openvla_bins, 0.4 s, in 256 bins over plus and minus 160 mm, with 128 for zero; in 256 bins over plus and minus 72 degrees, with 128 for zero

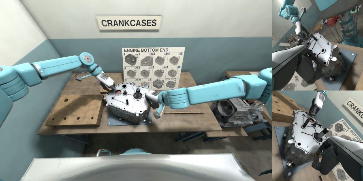R 83 82 531, 0 61 79, -51 -68 53, 1, tips 17 34 106, 19 56 108, 7 44 69. L -167 6 590, 0 61 79, -94 -26 20, 1, tips 18 -34 107, 19 -55 108, 6 -44 63. Base. Camera 654, 0 -61 -79

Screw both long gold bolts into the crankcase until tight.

130 129 127 128 178 193 0 127 128 127 128 127 128 128 128 128 128 130 127 127 178 192 0 128 128 128 128 128 128 128 128 128 128 128 128
